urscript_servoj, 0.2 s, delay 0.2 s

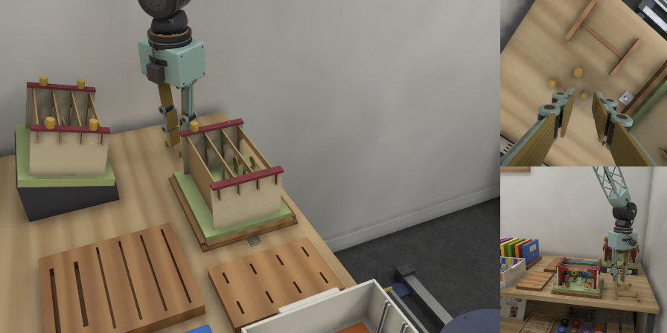R joints 43 63 79 0 37 -73, 706 -628 51, 0 0 -100, -50 87 0, 32. Torso joints 237. Base. Camera 921 273 639, -32 -74 -59, -92 40 1
servoj([0.7479, 1.1073, 1.3818, -0.0046, 0.6521, -1.2688])
rq_move(209)
set_torso([0.237])
set_base([0.000, 0.000, 0.0000])

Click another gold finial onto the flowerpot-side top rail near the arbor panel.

servoj([0.7480, 1.1306, 1.3768, -0.0054, 0.6339, -1.2676])
set_base([0.000, 0.000, -0.0001])
